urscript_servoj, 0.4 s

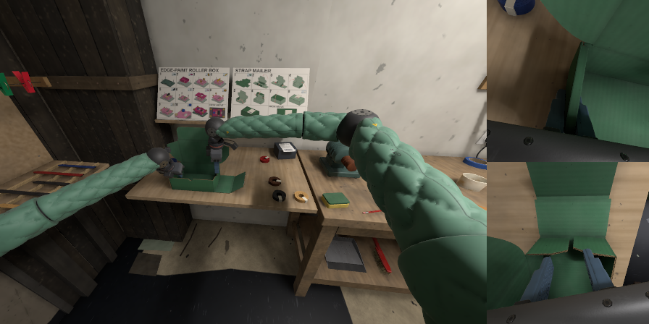R joints 98 25 -99 93 -88 78 -21, 831 24 101, 10 6 -99, -100 2 -10, 44. L joints 66 48 -68 103 53 -70 40, 893 231 28, 54 -13 -83, -23 -97 0, 9. Torso joints 638. Base. Head -8 31. Camera 155 -10 540, 84 -12 -52, -14 -99 0
servoj([1.7044, 0.4292, -1.7353, 1.6221, -1.5324, 1.3616, -0.3615]) # right
rq_move(154) # right
servoj([1.1438, 0.8336, -1.1842, 1.7994, 0.9255, -1.2243, 0.7067]) # left
rq_move(233) # left
set_torso([0.638])
set_base([0.000, 0.000, 0.0000])
set_head([-0.1406, 0.5395])

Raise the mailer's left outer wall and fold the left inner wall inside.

servoj([1.6879, 0.5436, -1.7082, 1.7241, -1.5926, 1.2621, -0.6355]) # right
rq_move(177) # right
servoj([1.1354, 0.8373, -1.1843, 1.8065, 0.9075, -1.2089, 0.7153]) # left
rq_move(240) # left
set_base([0.000, 0.000, 0.0004])
set_head([-0.1383, 0.5403])
